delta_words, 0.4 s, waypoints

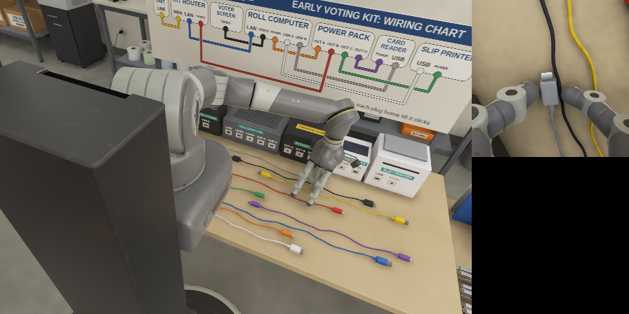R 344 751 745, 3 100 1, -66 2 -75, 24, tips 0 -25 176, 30 122 159, 0 22 178, -30 122 159. Base. Camera 775, 4 66 75, 100 -6 0

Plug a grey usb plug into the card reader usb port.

R left 9 down 2 away 7 tipaway 0 open 3t500500500i500504497m500502501r500504496 B500500500
